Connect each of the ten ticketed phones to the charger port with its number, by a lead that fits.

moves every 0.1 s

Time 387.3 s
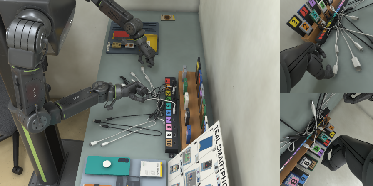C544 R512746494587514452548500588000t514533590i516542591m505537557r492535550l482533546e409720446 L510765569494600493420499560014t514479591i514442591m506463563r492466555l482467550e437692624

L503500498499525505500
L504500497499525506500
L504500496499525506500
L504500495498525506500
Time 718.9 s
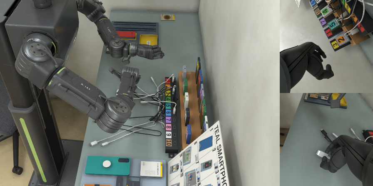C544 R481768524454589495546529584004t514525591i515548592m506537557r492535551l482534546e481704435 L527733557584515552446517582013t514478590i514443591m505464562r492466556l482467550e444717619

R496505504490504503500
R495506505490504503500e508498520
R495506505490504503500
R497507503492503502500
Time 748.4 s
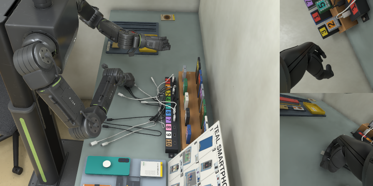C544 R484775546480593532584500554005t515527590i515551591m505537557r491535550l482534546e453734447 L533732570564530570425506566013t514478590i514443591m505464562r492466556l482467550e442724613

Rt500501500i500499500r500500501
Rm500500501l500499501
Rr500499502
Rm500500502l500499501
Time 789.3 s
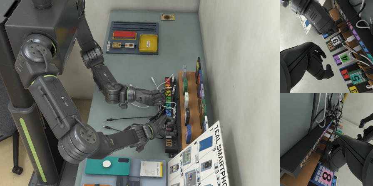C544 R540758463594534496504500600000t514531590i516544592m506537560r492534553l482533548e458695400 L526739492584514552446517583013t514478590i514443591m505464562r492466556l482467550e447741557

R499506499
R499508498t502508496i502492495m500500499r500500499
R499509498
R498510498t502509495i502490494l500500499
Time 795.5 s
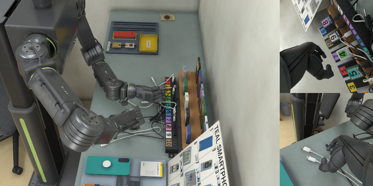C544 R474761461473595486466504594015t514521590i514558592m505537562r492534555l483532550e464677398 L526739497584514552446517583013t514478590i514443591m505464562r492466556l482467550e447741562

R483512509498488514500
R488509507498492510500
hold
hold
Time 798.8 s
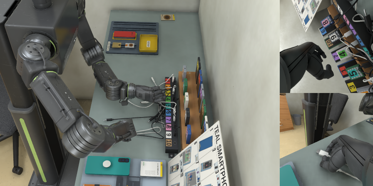C544 R459775458459589480457500590004t515527590i516550591m505537557r492534551l483533546e463688400 L526739497584514552446517583013t514478590i514443591m505464562r492466556l482467550e447741562

R499500500t500506498r500500498l500500498
R500497500t500507497i501493497r500500498
R501493501500501499500m500500498r500500498l500501498
R502487501500503499500t500506498i501494498r499501498
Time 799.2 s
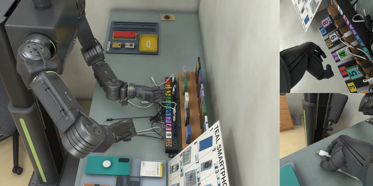C544 R459774458459589481457500590004t515527590i515550591m505537554r492534549l482533544e462687400 L527739497584514552446517583013t514478590i514443591m505464562r492466556l482467550e447741562

R503481502500504498500t500504499i500496499m500501498
R507476502501507496500t500503499i500497499m500501500l500501500
R512472502501509493500r500501500
R518472502502512489500m500500502e483478484
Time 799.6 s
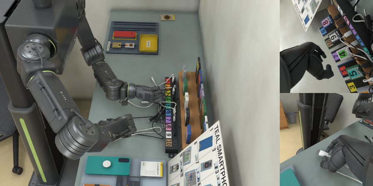C544 R462766459463591485465501594005t515527590i515550592m505538554r491535548l482534544e459683396 L526739497584514552446517583013t514478590i514443591m505464562r492466556l482467550e447741562

R523474502502515486500r500500501l500500501
R526477502502516483500
R527480501502516481500
R527481501502516481500
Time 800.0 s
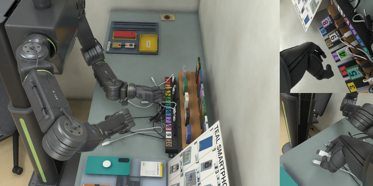C544 R470760459476597491480504598005t515527590i515550592m505537555r491535549l482534544e452677391 L527739497584514552446517583013t514478590i514443591m505464562r492466556l482467550e447741562

R527482501502516480500
R528483501502516480500
R528485501501515479500
R528487500501515479500
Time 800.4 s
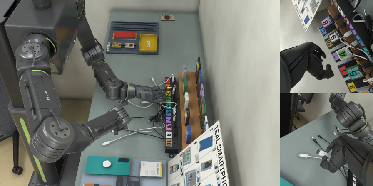C544 R480755459497600496499504600005t515527590i515550592m505537555r491535549l482534545e445674387 L526739497584514552446517583013t514478590i514443591m505464562r492466556l482467550e447741562

R528488500500514479500t501504499i501496498
R528491499499513478500t501503499
R528492498498512477500t501504499
R527495498497511477500t501505498i501495498m500500499r500500499l500500499
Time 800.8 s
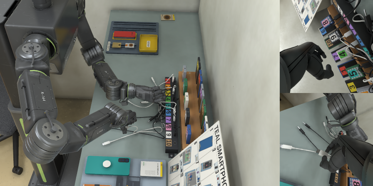C544 R492751459524597493517503599004t515527591i515550592m505537555r491535549l482534544e441673386 L527739497584514552446517583013t514478590i514443591m505464562r492466556l482467550e447741562

R527497497496510476500t501506497i501495497r500501499
R528499497495509476500t501507497i501494497m500500498r500501498l500501499
R529501496495508476500i501493496
R530502495494506475500t501508497l500501499 L499498497
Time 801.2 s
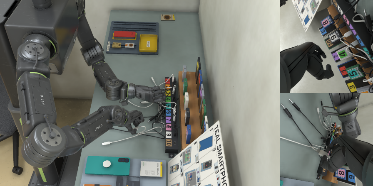C544 R502751457547587485527502596004t516527590i515549592m505537553r491536547l481535543e439678386 L526739497584514552446517583013t514478590i514443591m505464562r492466556l482467550e447741562

R531503495494504475500i501492496 L499497494
R533504494494501474500 L499496490
R535505494494498475500 L498496488
R536506495494495475500 L498496485
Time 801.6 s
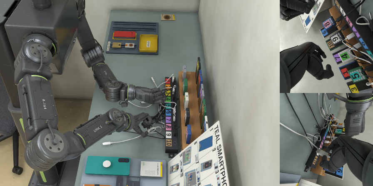C544 R512751455566572480529500596004t516527591i515549592m505537553r491536547l481535543e439686387 L526738494584514552446517583013t514478590i514443591m505464562r492466556l482467550e447741559

R537506495494492476500 L498497483
R537507495494491477500 L498498482
R536507495494490479500 L498500482e509496485
R535509496496489484500 L498501483e512495488
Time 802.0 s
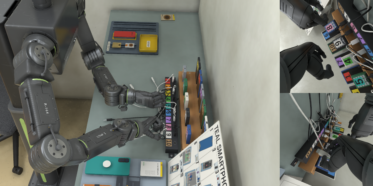C544 R527753454586550485518499598004t516527591i515549592m505537553r491536547l481535543e439695390 L526738487584514552446517582013t514478590i514443591m505464562r492466556l482467550e448740554

R535510497497489488500t500508496 L499502485e514495490
R532510498498489493500t499507497i501493497 L499503487e513495491
R527509499498491497500i501494497 L499503489e511495493
R517506500499494499500t500504498i501496498 L499502493
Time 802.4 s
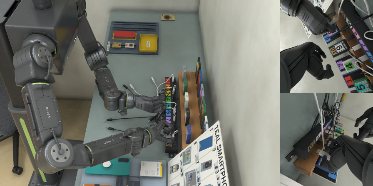C544 R538756453590543495506500600004t515527591i515549592m505537553r491536547l481535543e440705396 L526739483584514552446517583013t514478590i514443591m505464562r492466556l482467550e453739551

Rt500504498m500500501r500500501l501499501
hold
Rm500500502r500499502l501499502
hold
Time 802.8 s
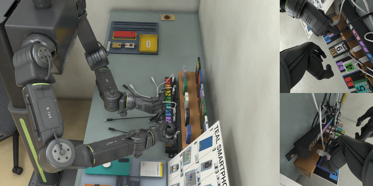C544 R539757453590542496504500600004t515527591i515549592m505537554r492535549l482534544e440707397 L526739482584514552446517583013t514478590i514443591m505464562r492466556l482467550e453738550

hold
hold
hold
hold
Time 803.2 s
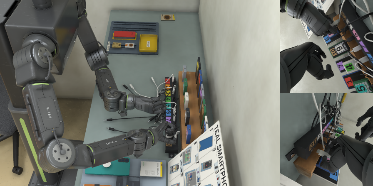C544 R539757453590542496504500600004t515527590i515549592m505537555r492535549l482534545e440707397 L526739482584514552446517583013t514478590i514443591m505464562r492466556l482467550e453738550

hold
hold
hold
hold
Re503497499
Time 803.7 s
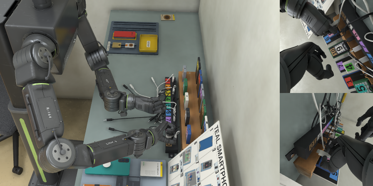C544 R539757453590542496504500600004t515527590i515549592m505537555r492535549l482534545e440707397 L526739482584514552446517583013t514478590i514443591m505464562r492466556l482467550e453738550

hold
hold
Re503497499
hold
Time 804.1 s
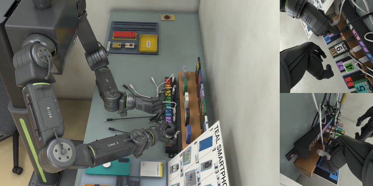C544 R539757453590542496504500600004t515527590i515549592m505537555r492535549l482534545e441706397 L526739482584514552446517583013t514478590i514443591m505464562r492466556l482467550e453738550

hold
Re503497500
hold
Re504495499
